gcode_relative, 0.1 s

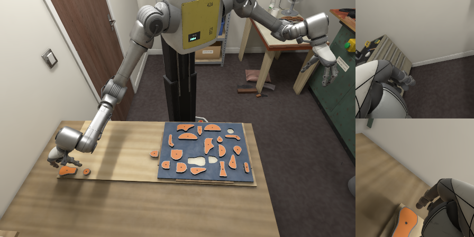R 259 -846 963, 1 1 -100, -53 -85 -1, 64, tips 10 -4 134, 16 106 136, 7 47 80, -11 43 71. L 582 339 1162, 0 0 -100, -100 0 0, 104, tips 9 10 133, 25 -112 135, 6 -113 135, -11 -113 131. Base. Camera 892 -568 1737, -58 30 -75, 51 86 -6

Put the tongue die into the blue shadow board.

T1 G91 G1 X-3.9 Y-6.4 Z-2.6 A0.1 B-0.1 C-0.7 S63.7
